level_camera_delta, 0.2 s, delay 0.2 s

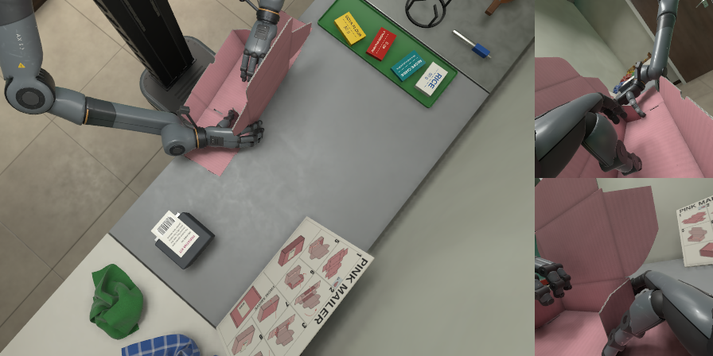R -63 983 311, 56 53 64, 82 -26 -50, 93, tips 17 -10 121, 28 94 126, 6 105 125, -18 104 121. L -41 933 456, -11 91 -40, 26 42 87, 69, tips 17 -4 124, 27 -89 125, 6 -89 124, -16 -90 121. Base. Camera 1011, 1 99 13, 100 -1 0

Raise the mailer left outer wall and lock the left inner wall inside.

R498511501497500498502t484498497i500500500m500500500r500500500 L514469534467489507499i500500500m500500500r500500500 B500500500
